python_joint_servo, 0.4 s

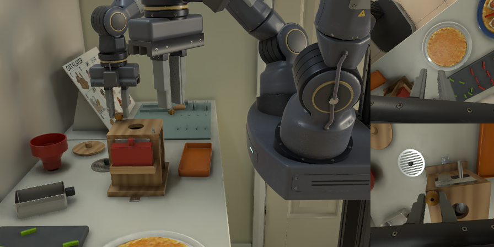R joints -25 50 6 79 -25 64 -44, 505 17 1009, 0 0 -100, -100 5 0, 24. L joints -3 -4 -14 106 -22 75 -45, 341 350 1142, 0 0 -100, 64 77 0, 19. Torso joints 578. Base. Camera 288 909 1304, 5 -94 -34, -100 -4 -4
right.servo_j([-0.429, 0.873, 0.111, 1.373, -0.438, 1.114, -0.770])
right.gripper.move(0.024)
left.servo_j([-0.055, -0.065, -0.239, 1.843, -0.376, 1.312, -0.785])
left.gripper.move(0.019)
torso.move(0.578)
base.move(0.000, 0.000, 0.000)

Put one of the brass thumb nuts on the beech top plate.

right.servo_j([-0.556, 0.870, -0.097, 1.376, -0.268, 1.078, 0.044])
right.gripper.move(0.020)
